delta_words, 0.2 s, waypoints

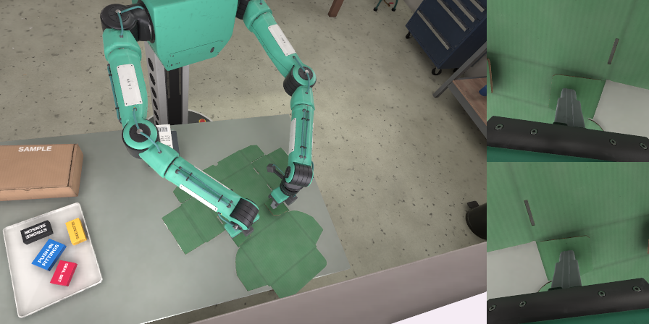R 170 1027 343, 13 99 12, 79 -17 59, 0. L 299 1026 441, -14 98 -11, 78 18 60, 0. Base. Camera 1058, 15 85 51, 99 -17 0

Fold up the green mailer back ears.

R left 29 up 37 away 7 tipnear 2 tipleft 3 open 1 L up 37 away 31 tipaway 2 tipright 3 open 1 B500500500
